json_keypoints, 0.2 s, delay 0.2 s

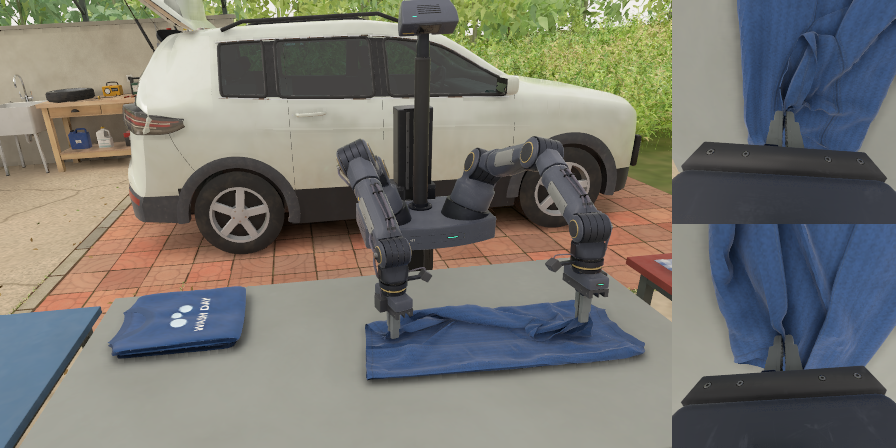R 625 -236 30, 0 0 -100, 95 30 0, 4. L 698 210 75, 10 0 -100, -100 0 -10, 4. Base. Camera 1630 -439 747, -92 7 -38, 9 99 -5
{"right": {"points": [624.5, -236.1, 149.7, 613.6, -240.0, 29.7, 636.0, -232.9, 29.7]}, "left": {"points": [686.0, 210.2, 194.9, 685.9, 210.4, 74.3, 709.5, 210.5, 76.6]}, "base": [0.0, 0.0, 0.000]}

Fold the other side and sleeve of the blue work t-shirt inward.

{"right": {"points": [612.2, -239.8, 173.3, 602.7, -242.8, 53.3, 622.0, -237.4, 53.3]}, "left": {"points": [664.9, 210.6, 235.1, 665.1, 210.7, 114.7, 685.8, 210.8, 116.5]}, "base": [-0.1, 0.1, 0.000]}
